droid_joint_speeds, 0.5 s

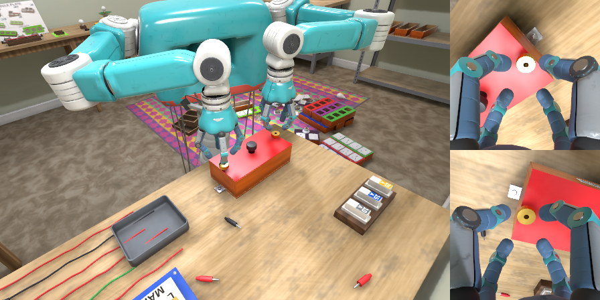R joints 84 36 -64 92 -92 97 168, 471 -89 117, -1 0 -100, 11 99 0, 42, tips 0 -28 124, 28 0 123, 0 27 123, -28 0 123. L joints 85 40 -66 109 -89 95 -159, 401 91 115, -1 1 -100, -43 90 1, 42, tips 0 28 123, 27 0 123, 0 -27 123, -27 0 123. Torso joints 375. Base. Camera 914 -197 481, -76 20 -62, 30 95 -6

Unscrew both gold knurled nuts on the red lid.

[-0.04, -0.02, -0.04, -0.02, -0.05, -0.05, -0.09, 0.67, 0.000, 0.000, 0.000, 0.000, 0.000, 0.000, 0.000, 0.000, 0.000, 0.000, 0.000, 0.000, -0.05, -0.01, -0.04, 0.01, -0.06, -0.04, -0.07, 0.67, 0.000, 0.000, 0.000, 0.000, 0.000, 0.000, 0.000, 0.000, 0.000, 0.000, 0.000, 0.000, 0.000, 0.000, 0.000, 0.000]
